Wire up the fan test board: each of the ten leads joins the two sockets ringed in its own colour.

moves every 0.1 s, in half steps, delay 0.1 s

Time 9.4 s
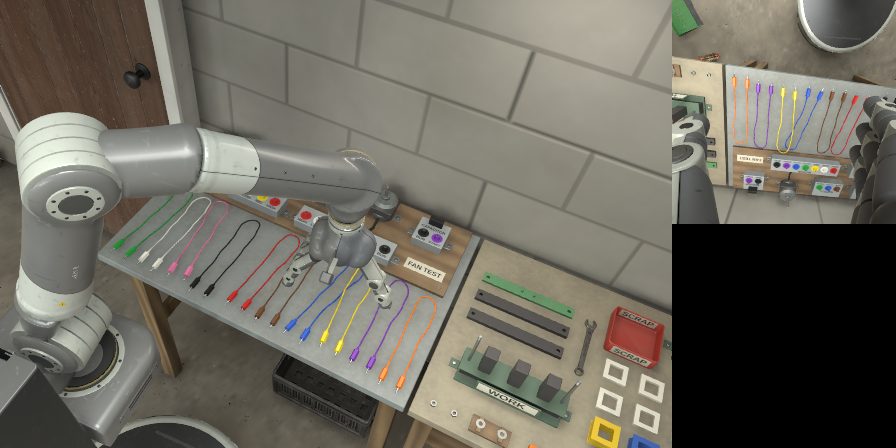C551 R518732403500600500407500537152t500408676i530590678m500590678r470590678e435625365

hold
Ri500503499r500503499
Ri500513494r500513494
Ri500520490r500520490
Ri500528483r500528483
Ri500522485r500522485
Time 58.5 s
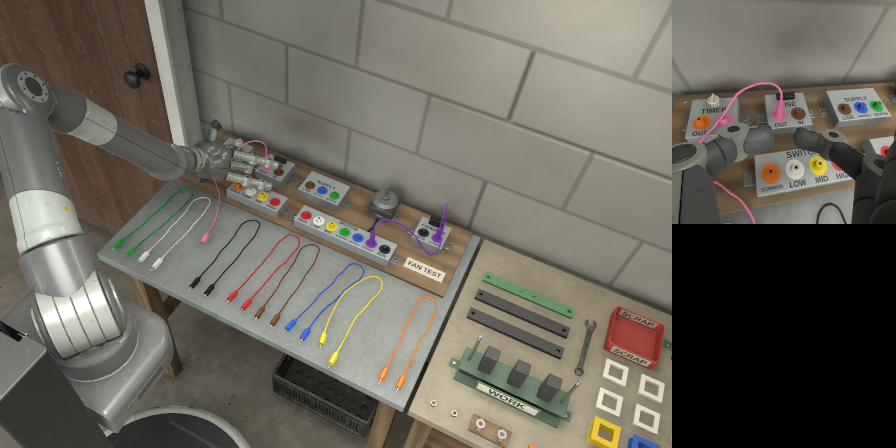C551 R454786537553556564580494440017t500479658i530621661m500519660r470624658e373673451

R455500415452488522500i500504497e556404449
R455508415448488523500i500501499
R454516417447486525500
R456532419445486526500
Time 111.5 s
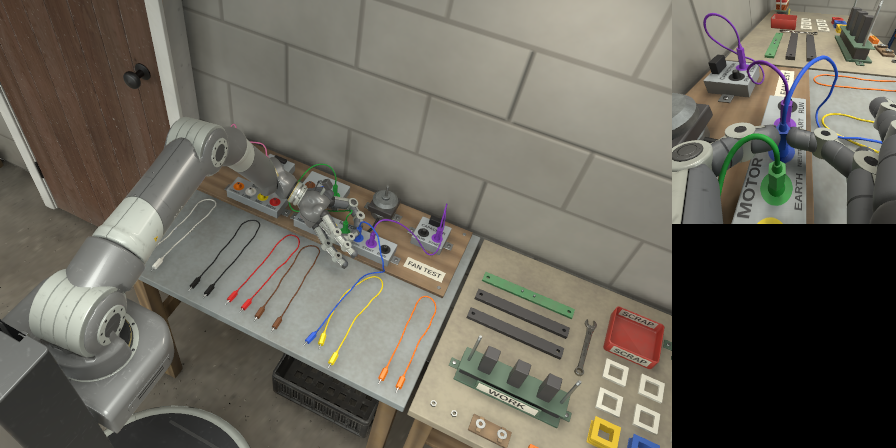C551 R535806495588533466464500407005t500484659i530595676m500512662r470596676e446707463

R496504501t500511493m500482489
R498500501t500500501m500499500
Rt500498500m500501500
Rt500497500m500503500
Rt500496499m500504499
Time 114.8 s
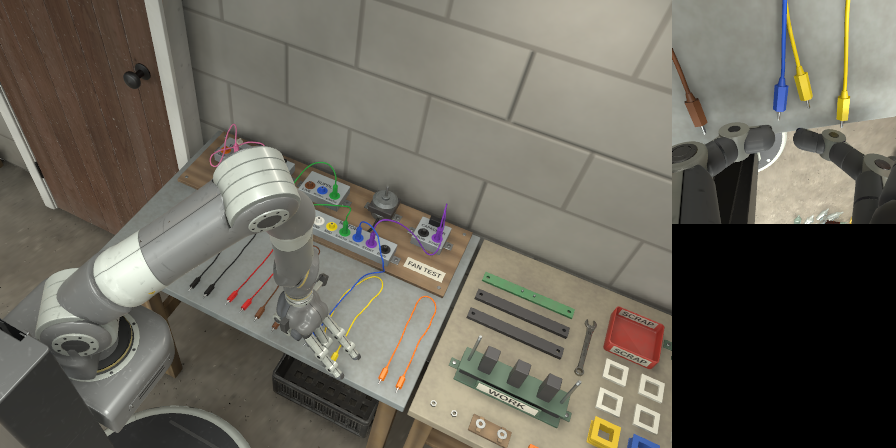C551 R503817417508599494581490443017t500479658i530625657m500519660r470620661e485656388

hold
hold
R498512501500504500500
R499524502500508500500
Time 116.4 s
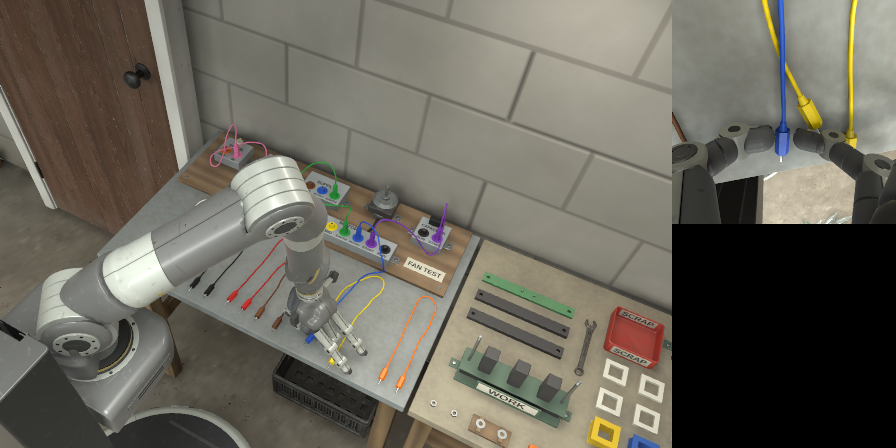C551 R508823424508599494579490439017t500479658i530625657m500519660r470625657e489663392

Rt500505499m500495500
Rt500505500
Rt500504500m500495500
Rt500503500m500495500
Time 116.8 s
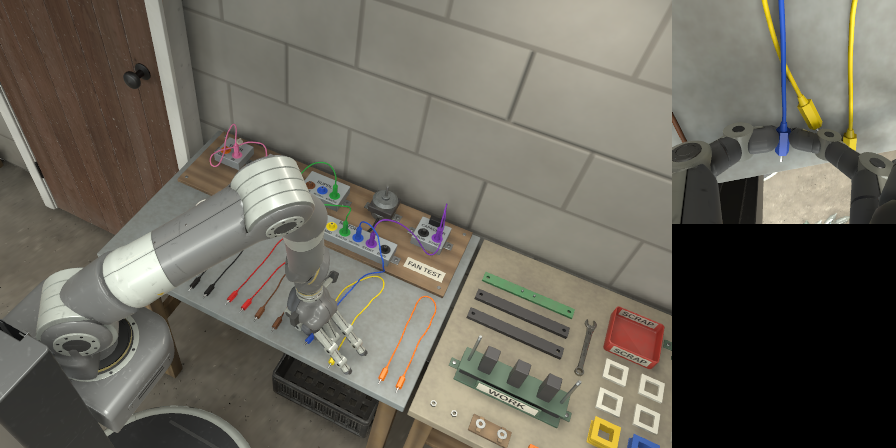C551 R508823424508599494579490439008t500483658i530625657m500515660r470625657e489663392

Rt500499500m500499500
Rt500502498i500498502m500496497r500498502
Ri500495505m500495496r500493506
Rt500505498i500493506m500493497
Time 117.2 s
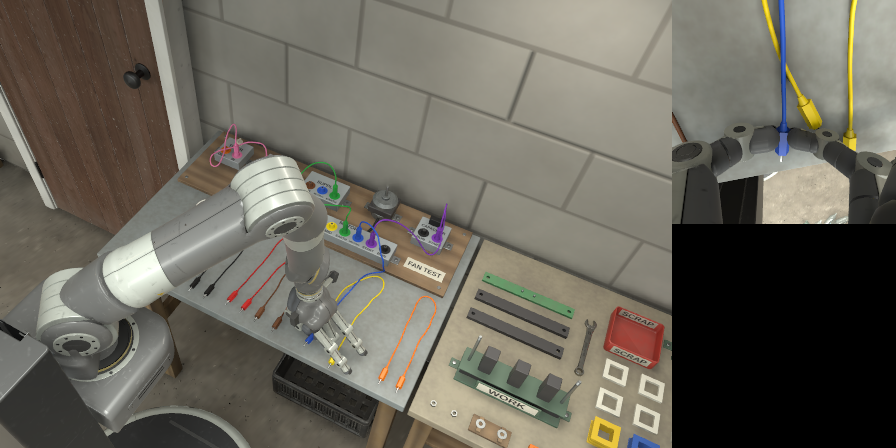C551 R508823424508599494579490439006t500484658i530624657m500513660r470624657e489663392

Rt500505498i500494505m500492497r500492506
Ri500494504m500492496r500492506
Rt500506497i500494504m500490495r500492506
Ri500493505m500489494r500492505
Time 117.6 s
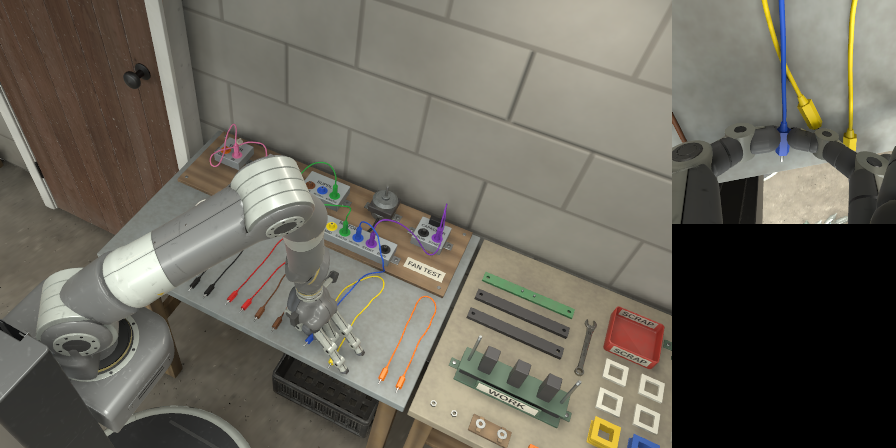C551 R508823424508599494579490439005t500484658i530616664m500513660r470614665e489663392

Rt500507497i500492505r500493505
R500492500t500507496i500492505m500488493r500493504
R500484500i500492505m500487493r500493504
R500476500t500508496i500492504m500486492
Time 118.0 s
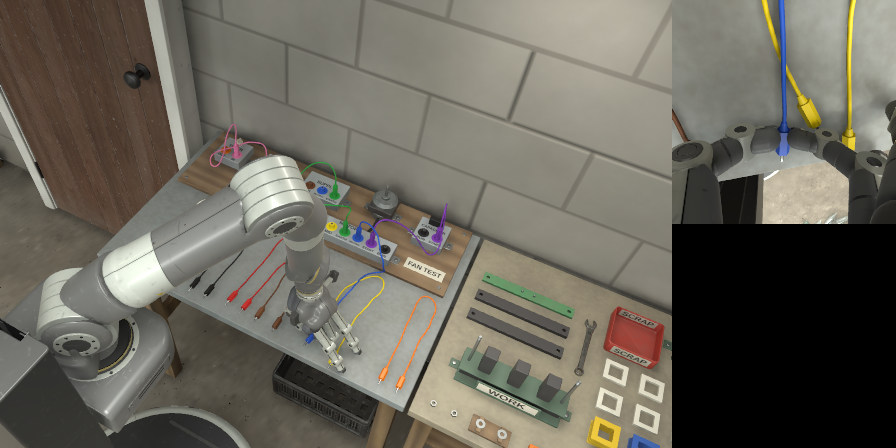C551 R508822424508599494579490439005t500484658i530607670m500513660r470606671e489663392

R501466502i500493504r500494503
R500440506503500497500t500509495i500494503m500485491r500494503
R499412513509500493500i500495503r500494503
R499394525516500489500
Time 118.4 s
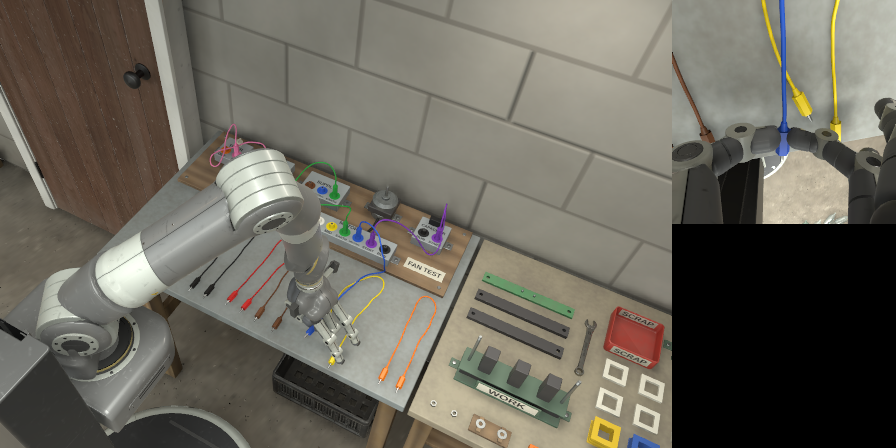C551 R508811426510599496579489439005t500485658i530599674m500513660r470598675e485656388

R499388542520500488500
R500394560523500485500
R501406577526500482500
R500428587526500482500
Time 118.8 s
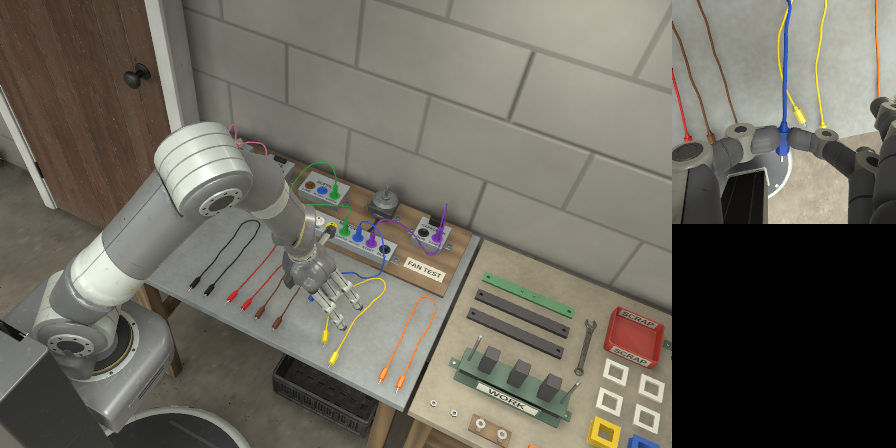C551 R509787437521597511577490438005t500485658i530596676m500513660r470596676e469640381

R500448589525500485500e452474534
R502468574519500486500e468486534
R503482553514498490500e474492534
R502490537510498493500e480496531
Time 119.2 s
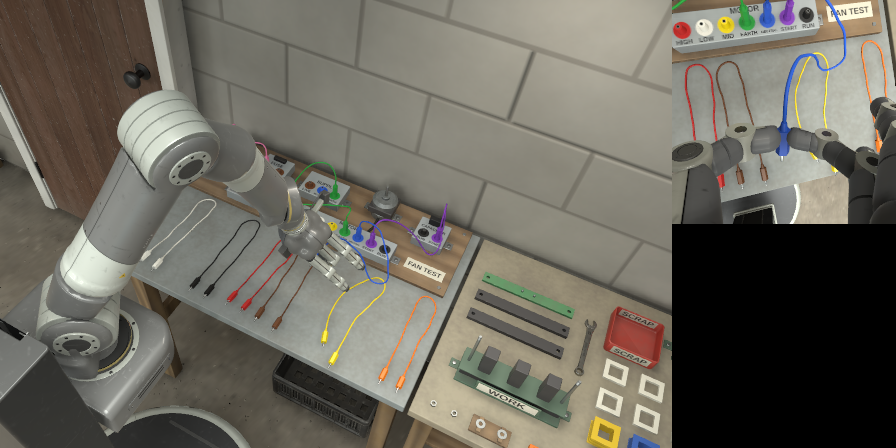C551 R509777454532591526577491436005t500485658i530596676m500513660r470596676e457633387

R502492529509500495500e485498521
R501494525507500496500e496500509
R501494527509500493500
R501496541512500490500
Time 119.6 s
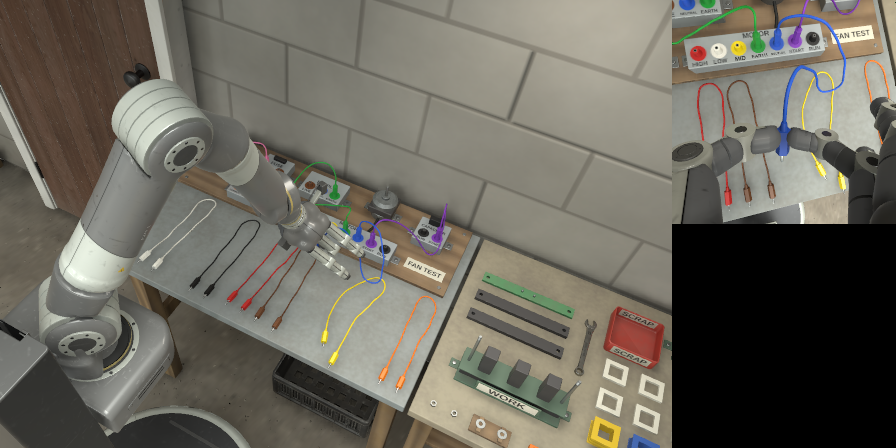C551 R509776461535588532577492436005t500485658i530596676m500513660r470596676e455633392

R501496562516500489500
R504494586523500485500
R503494605528500482500
R502494618531500479500
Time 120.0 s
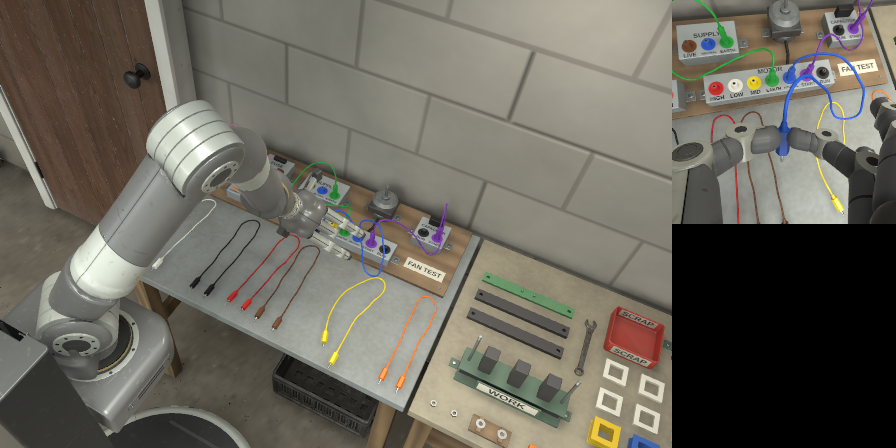C551 R510775476543579543576493435005t500485658i530596676m500513660r470596676e465639390

R502496624533500476500
R498498627535500476500
R498498627533500478500e562598559
R498500625531498479500e550600567
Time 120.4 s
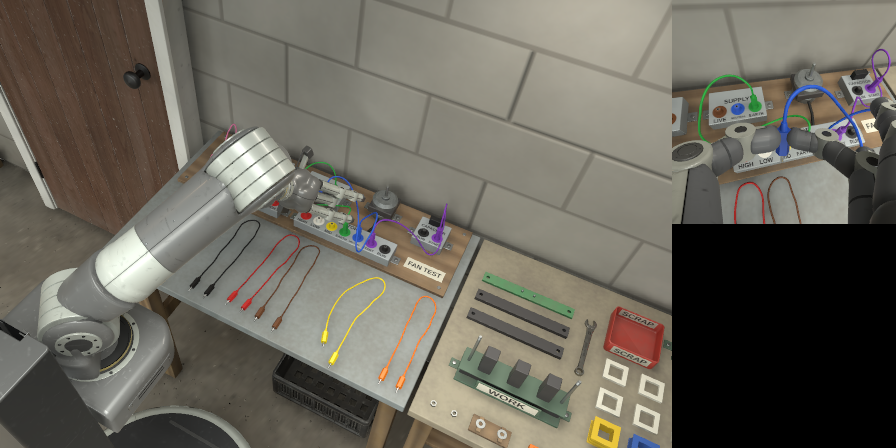C551 R511773504555559559575496434005t500485658i530596676m500513660r470596676e481655398

R497506623529498479500
R498536611528500480500e506596602
R500572596524500481500e478594622
R501596568520500484500e485608600
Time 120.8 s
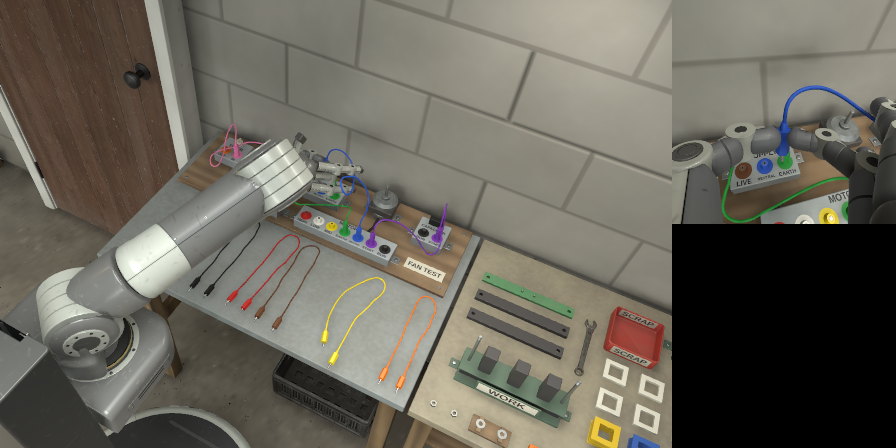C551 R511778530562537569575499434005t500485658i530596676m500513660r470596676e488676416

R505606538516500489500
R506594515509500493500
R505570505
R501538502
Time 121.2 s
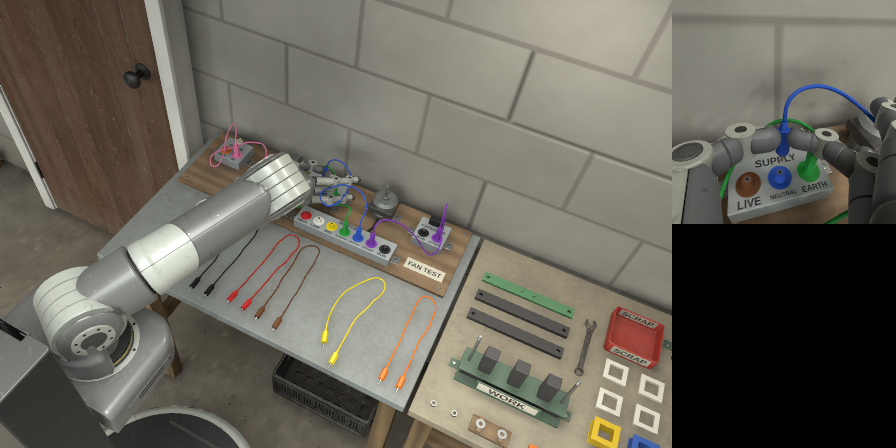C551 R512797538564526573575500434005t500485658i530596676m500513660r470596676e486699431

R501514498
hold
hold
hold
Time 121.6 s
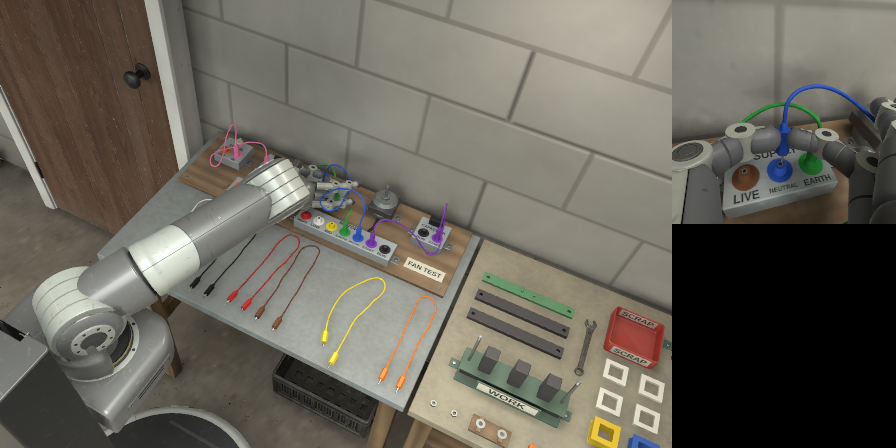C551 R512800538564526573575500434005t500485658i530596676m500513660r470596676e487703432

R501506502
R501510504
R499510504
R499508502
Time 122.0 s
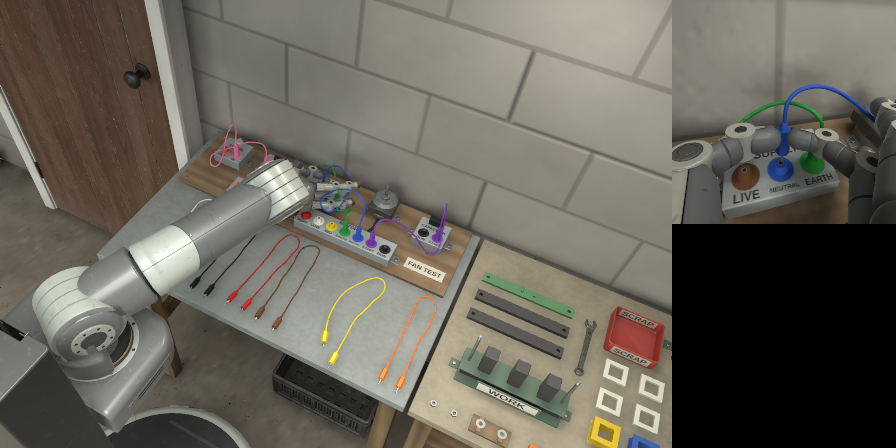C551 R512802539564526572575500434005t500485658i530596676m500513660r470596676e486704433

R500508500
R500506500
R497504497
R494504493
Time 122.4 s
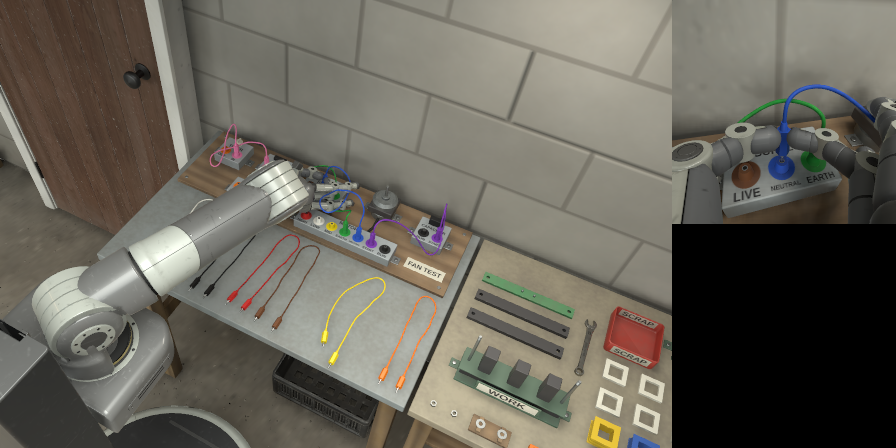C551 R512803539564526572575500434005t500485658i530596676m500513660r470596676e486705433

R491504490
R490504488
R492504492
R495502495
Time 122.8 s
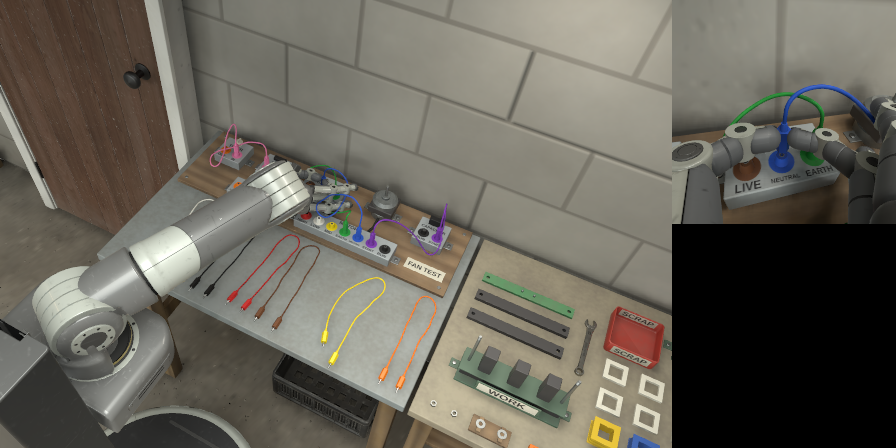C551 R511803537564525573575500434005t500484658i530596676m500513661r470596676e487705433

R497502497
hold
Rt500512493m500481489
R497504497t500518489i500501499m500473481r500501499
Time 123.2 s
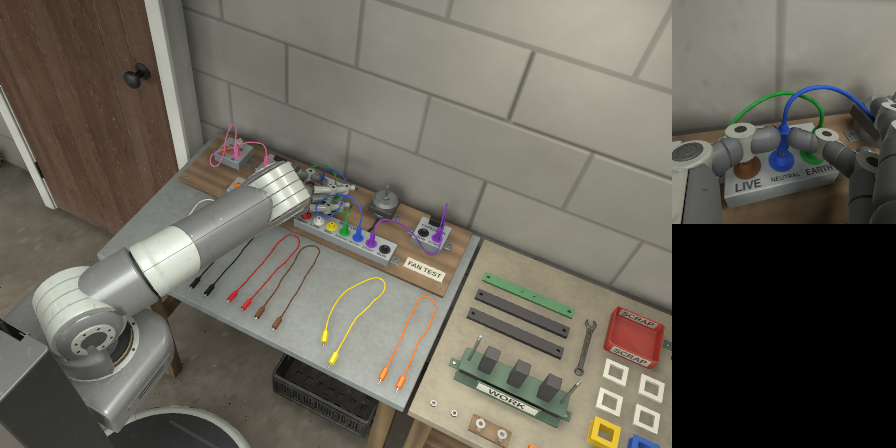C551 R511803537564525573575500434005t500484658i530596676m500513661r470596676e487705433

R496506495t500520487i500500499m500469478
R495508495t500520486i500499500m500469477r500499500
R495510495t500520486m500468476
R496512495t500521486
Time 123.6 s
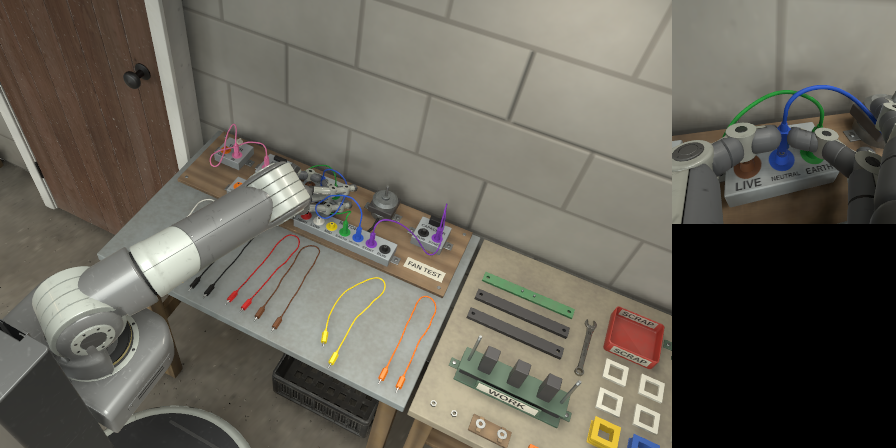C551 R511803537564525573575500434005t500485659i530596676m500513661r470596675e487706433

R496514495
R496516495
R495516495
R495518495
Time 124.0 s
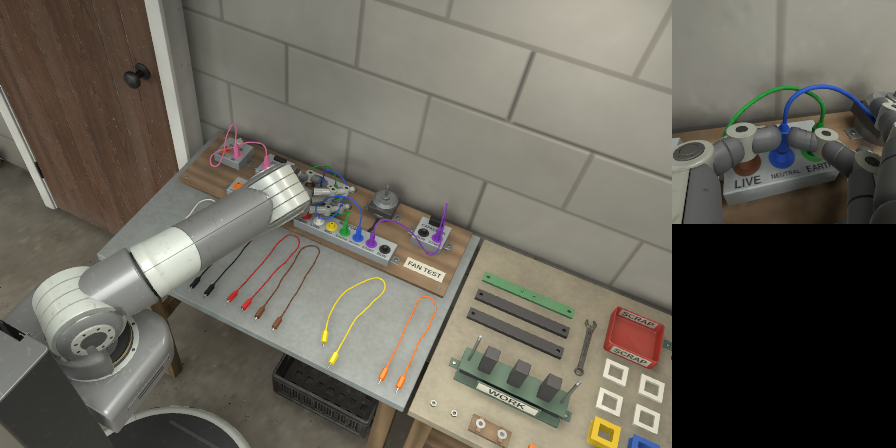C551 R511805537564525573575500434004t500485659i530595676m500513662r470595676e487707433

R496520495
R496522495
R496520495
hold
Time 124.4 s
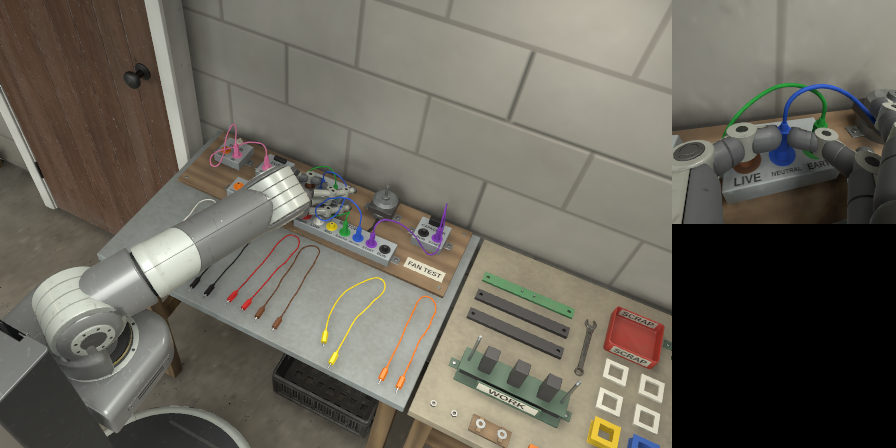C551 R511806537564524573575500434004t500485659i530595676m500513662r470595676e487709433

hold
R496512495
R496508495
hold
hold
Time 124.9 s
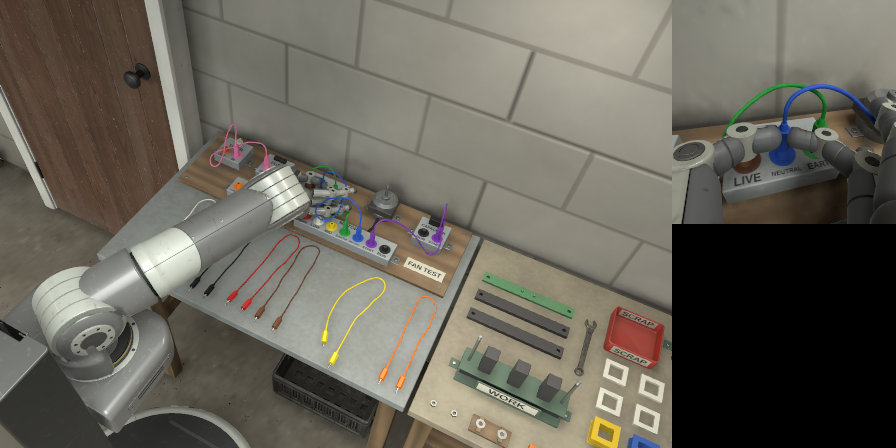C551 R511806537564525573575500434004t500485659i530595676m500513662r470595676e487708433

R497504497t500519486i500502499m500470478r500502499
R499500498t500509493i500514493m500484488r500512494
R500500500t500497497i500517491m500500496r500522487
Rt500493499i500521487m500507499r500521487
R498500499t500492500i500516489m500508499r500515489
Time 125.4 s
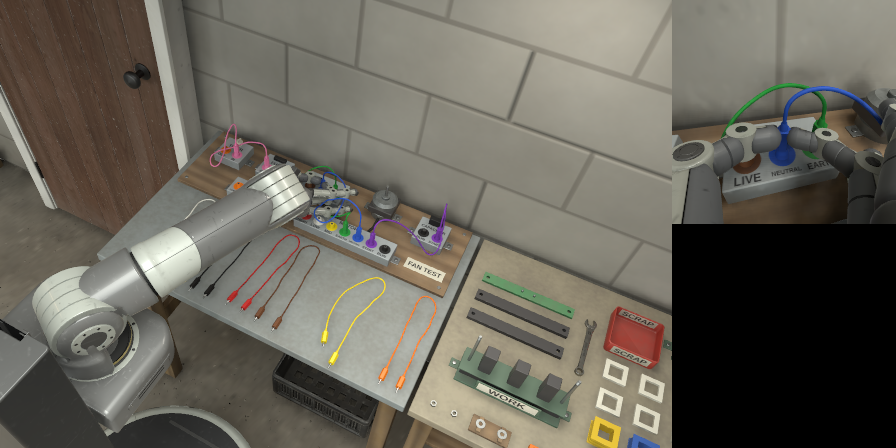C551 R511806537564525573575500434005t500484659i530606671m500513661r470606670e487708433

R497496497t500494500i500513490m500507500r500511492
R493486491t500497500m500503500r500509493
R487472483m500500501r500507494
R478444473t500501500m500499500
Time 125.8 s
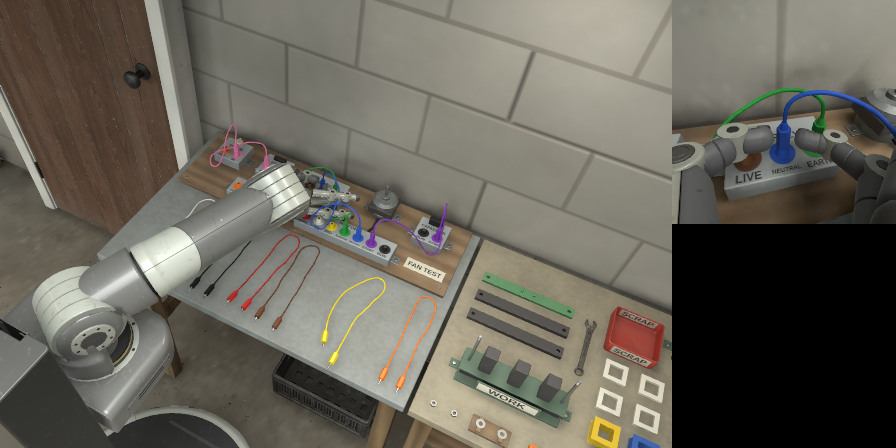C551 R510805536564526572575500434020t500478658i530623658m500521660r470624657e487706433

R472420466498500501500m500499500r500499500
R477410461490496503500e519416441
R484408459483492505500r500501499e520404422
R495418437477490507500r500505495e500382419
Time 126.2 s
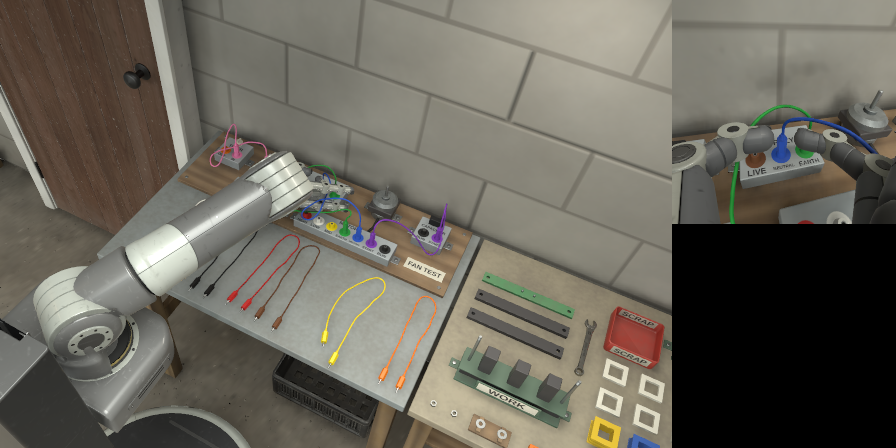C551 R504789529563529572576499435018t500478658i530625657m500520660r470622659e489692425

R500436411473488508500e480366414
R506458390469486509500r500504496e466370408
R513474384465484510500r500504496e454380409
R517486383463484510500r500505495e445392416
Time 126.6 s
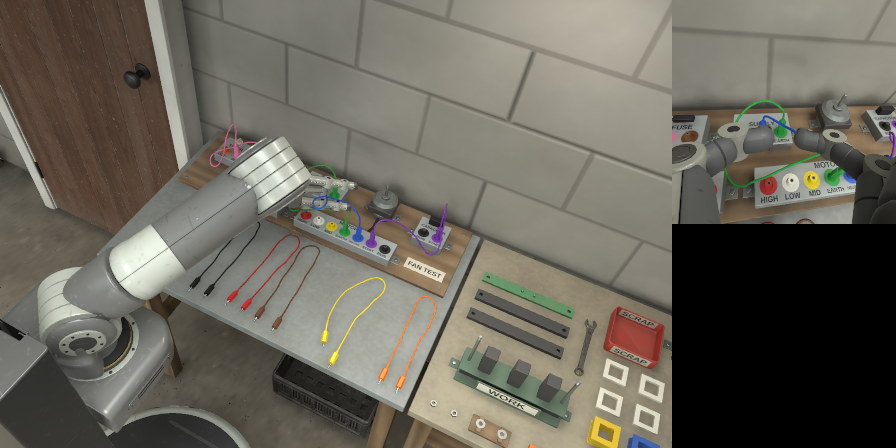C551 R504776511554546570582491443018t500478658i530625657m500520660r470622659e486665406

R516492387463486510500r500506494e438406428
R517496389463486510500
R517500391461484511500r500505495
R518504393461484511500r500503497
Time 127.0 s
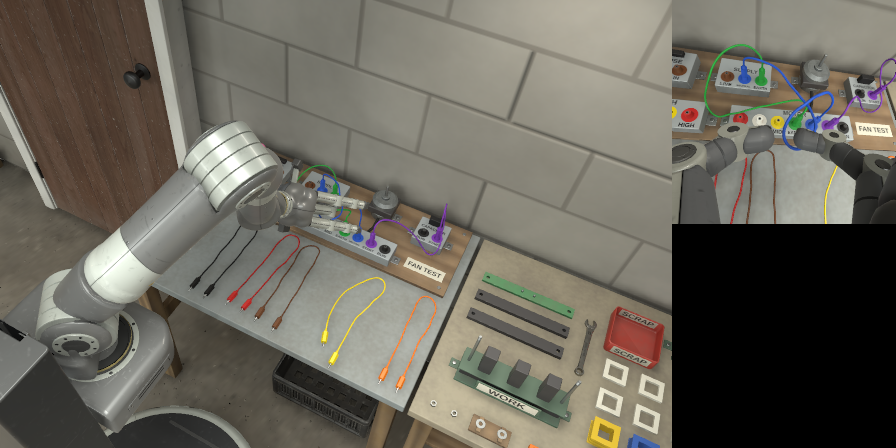C551 R507774486542567561588484456018t500478658i530625657m500519660r470623658e474645390

R519508391460484513500
R520516386458484514500
R521524384458482512500
R520538386460482511500
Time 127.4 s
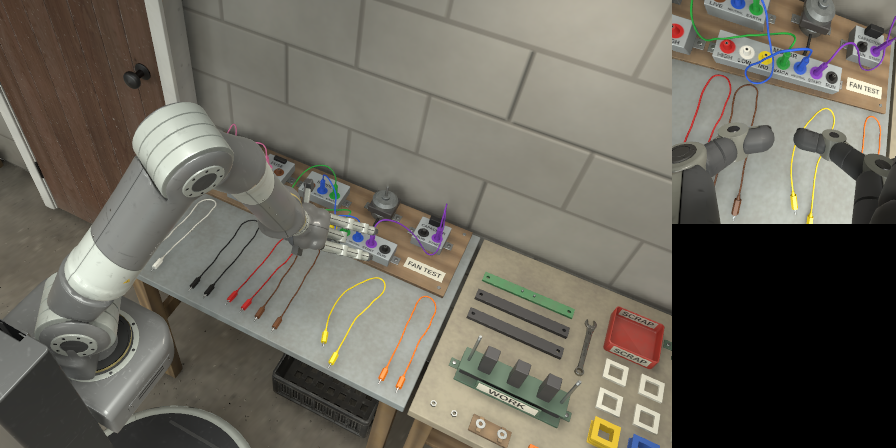C551 R510777462529585543594482473018t500478658i530625657m500520660r470623658e461635386

R521552390460484511500
R518570401461486511500
R516588417463486508500
R513602436467486507500
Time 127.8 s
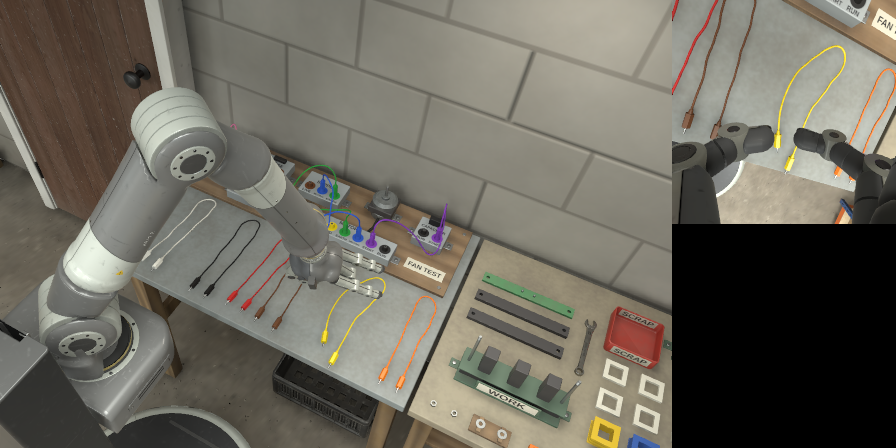C551 R513788437517596521598485490018t500478658i530625657m500520660r470623658e461636394

R511608457471488506500
R505602474478492504500
R503584487488496501500
R501554496
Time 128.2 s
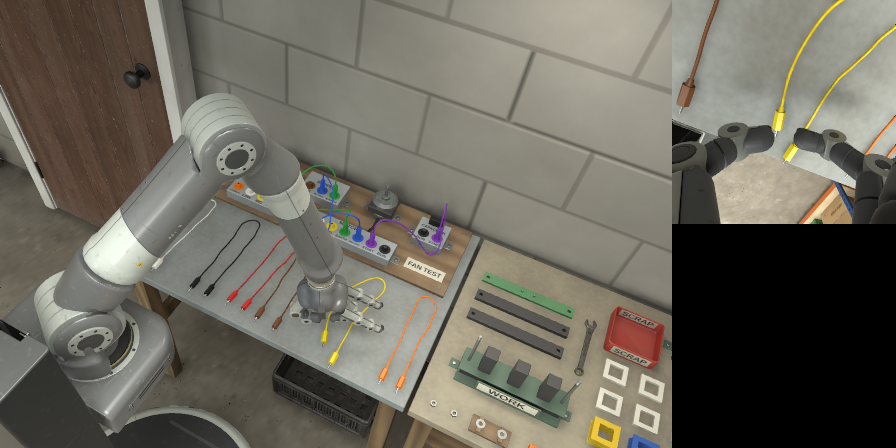C551 R515810426510599502599490501018t500478658i530625657m500520660r470623658e472651409

R501522498
hold
hold
hold
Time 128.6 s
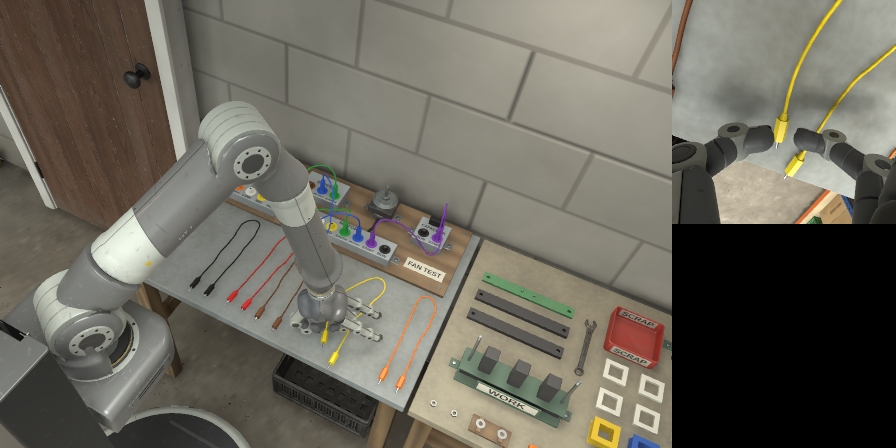C551 R515817426510599500599490502018t500478658i530625657m500520660r470623658e475656413

hold
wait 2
R500514500500496500500
R502526501500492500500
R502526499
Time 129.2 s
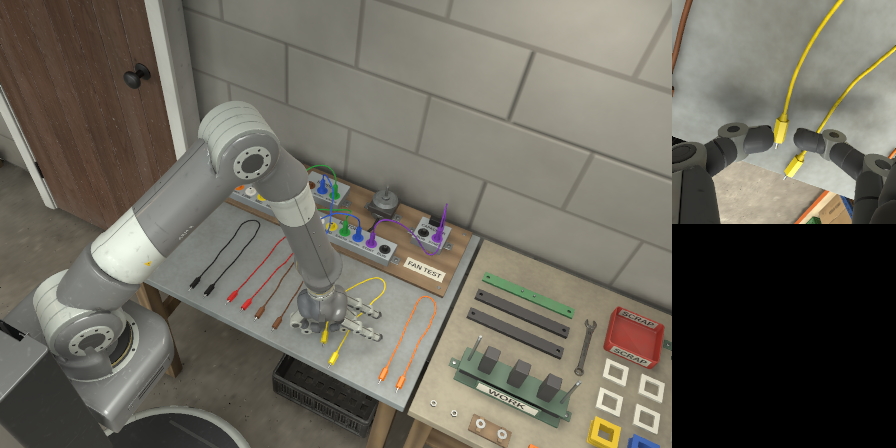C551 R515818426510599501599490503018t500478658i530625657m500520660r470623658e476657413

R501518498
R499510498
R500506500
hold
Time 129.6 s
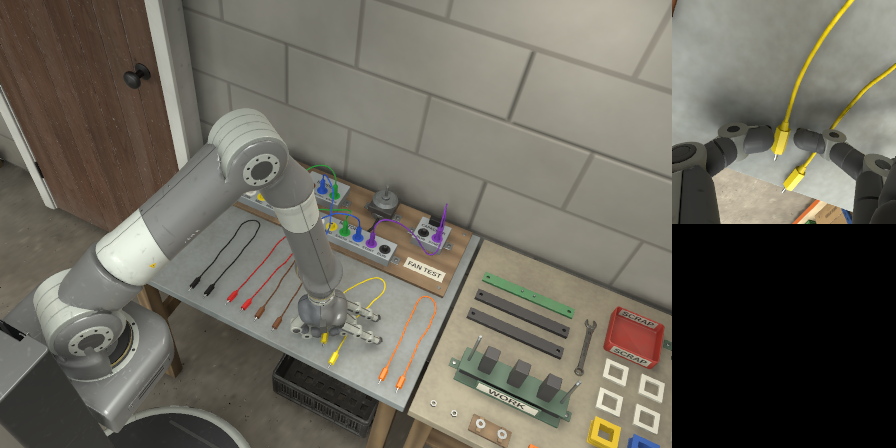C551 R515823426510599501599490505018t500478658i530625657m500520660r470623658e478661414

hold
hold
Rt500505500m500495500r500501499
hold
Rm500495500
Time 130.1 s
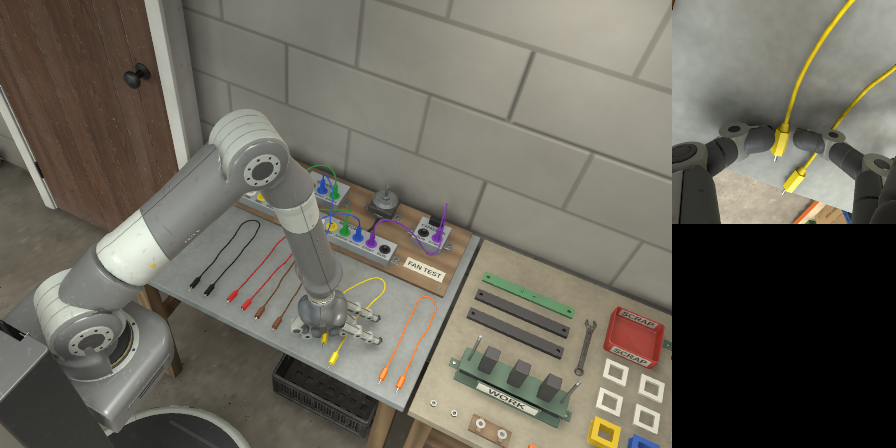C551 R516823426510599501599490505014t500480658i530625657m500518660r470623659e479661414

Rt500504500m500495500
Rm500495500
Rt500500499m500498499
Rt500501498i500498502m500496497r500500499
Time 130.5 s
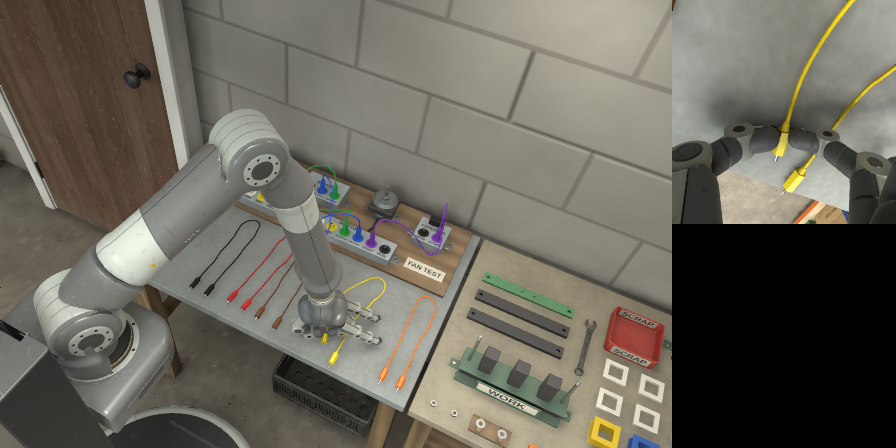C551 R516823426510599501599490505007t500483658i530625657m500514661r470622660e479661414

Rt500503498i500496503m500494497r500499501
Ri500495504r500499501
Rt500504499i500495504m500494498r500499501
Rt500504498i500492506m500494497r500498501
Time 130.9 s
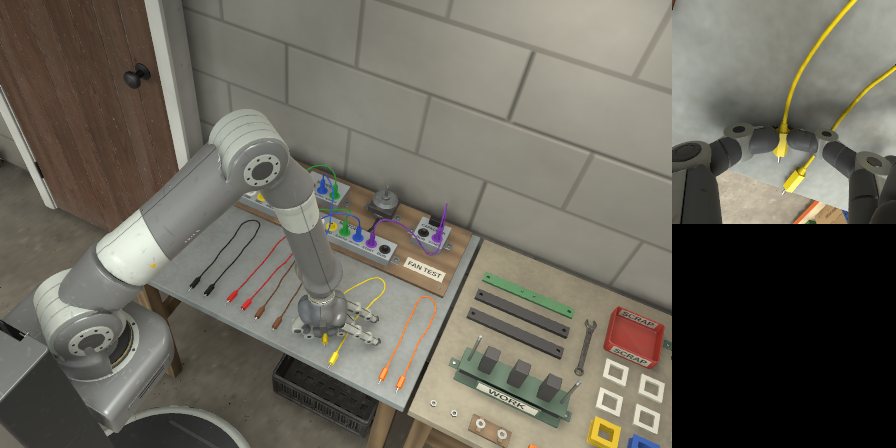C551 R516823426510599501599490505006t500483658i530620661m500513660r470620662e479661414

Rt500505498i500492506m500493496r500497502
Ri500492506m500492496r500497502
Rt500506497i500493505m500491495r500493505
R500496500i500494504m500490495r500492505
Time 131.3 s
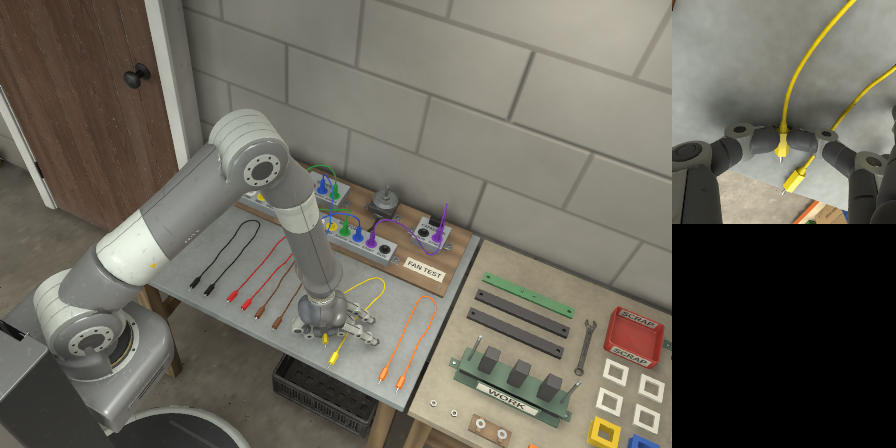C551 R516823426510599501599490505005t500484658i530612667m500512660r470616664e479661414

R500488500m500489494r500492505
R500478500t500507497i500496502r500493504
R500470500t500508496i500496502m500488493r500492504
R499448504501498498500i500495503m500487493r500492504
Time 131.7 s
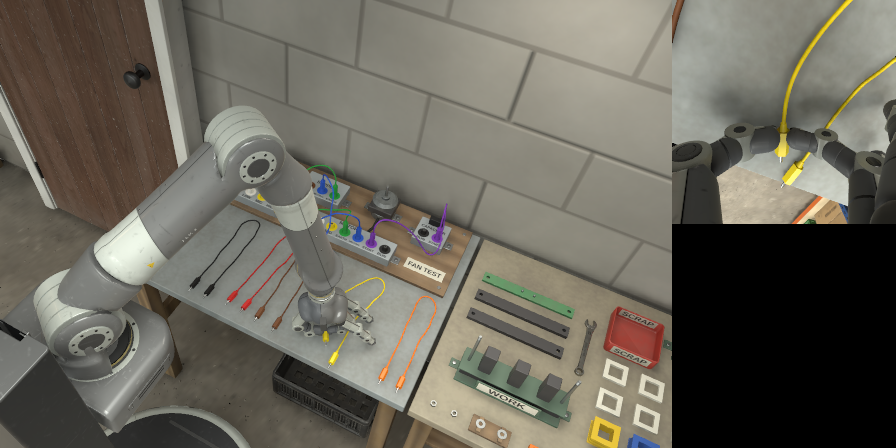C551 R516820426510599501599490505005t500484658i530606671m500512660r470606670e477659413

R498418509505498495500i500494503m500486492r500494504
R499394519511500489500t500509495i500494503m500485491r500495503
R499382532518500482500
R500388552523504477500i500496502r500496502
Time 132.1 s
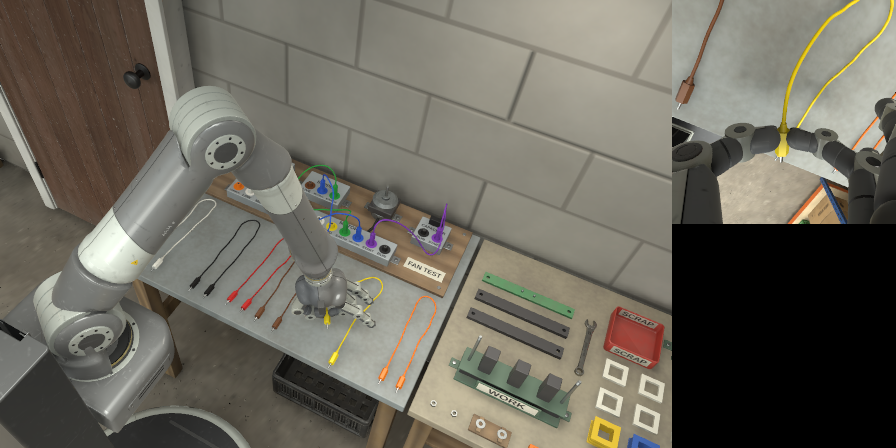C551 R516800429517598507598482505005t500484658i530599674m500512660r470599675e467646407

R501402577530512473500
R501428591534518472500
R501460593536524471500
R500482589536526473500
